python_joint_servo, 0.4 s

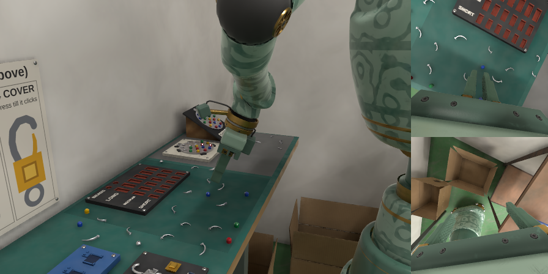R joints 32 -9 15 90 97 156 97, 479 -267 153, 0 0 -100, 0 -100 0, 110. L joints -62 47 10 130 29 -78 126, 124 453 60, 15 34 -93, 93 -37 1, 13. Torso joints 420. Base. Camera -585 639 392, 93 -21 -31, -22 -97 -1
right.servo_j([0.562, -0.160, 0.258, 1.578, 1.691, 2.716, 1.696])
right.gripper.move(0.110)
left.servo_j([-1.077, 0.822, 0.178, 2.276, 0.509, -1.356, 2.201])
left.gripper.move(0.013)
torso.move(0.420)
base.move(0.000, 0.000, 0.000)

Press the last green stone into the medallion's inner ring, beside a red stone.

right.servo_j([0.567, -0.170, 0.268, 1.577, 1.680, 2.710, 1.690])
left.servo_j([-1.170, 0.314, 0.372, 2.293, 0.416, -1.198, 1.712])
